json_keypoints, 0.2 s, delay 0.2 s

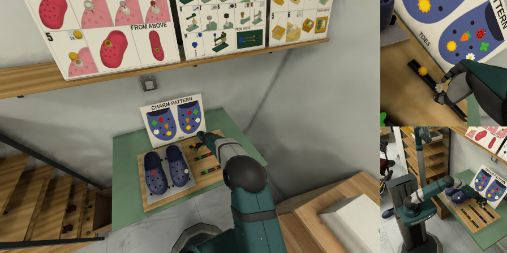R 217 682 856, 19 2 -98, -1 100 2, 21, tips 15 22 124, 15 71 125, 6 43 74. Base. Head 70 50. Camera -34 246 1618, 22 60 -77, 94 -34 0
{"arm": {"points": [194.3, 679.9, 973.6, 217.7, 662.0, 855.6, 217.2, 702.7, 856.3], "thumb": [14.7, 21.6, 124.0], "index": [15.4, 71.4, 125.2], "middle": [5.9, 43.2, 73.9]}, "base": [0.0, 0.0, 0.000], "head": [1.220, 0.874]}

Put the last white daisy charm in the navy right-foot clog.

{"arm": {"points": [194.3, 680.2, 973.0, 217.8, 665.6, 855.0, 217.3, 699.9, 855.6], "thumb": [15.7, 26.6, 124.0], "index": [15.4, 67.4, 125.2], "middle": [5.8, 43.2, 73.9]}, "base": [0.2, 0.0, 0.000]}
